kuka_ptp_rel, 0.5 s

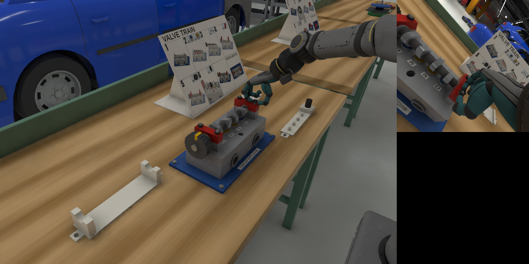R joints 27 24 -4 89 33 40 -50, 540 -202 976, -1 2 -100, 100 1 -1, 8, tips 14 25 90, 15 54 91, 5 36 62. Torso joints 505. Base. Camera 228 527 1388, 48 -68 -56, -80 -59 3

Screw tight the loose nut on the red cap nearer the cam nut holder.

PTP_REL {A1 -0.06, A2 -2.51, A3 0.15, A4 3.42, A5 0.06, A6 -1.83, A7 -0.94}
GRIP(8.4)
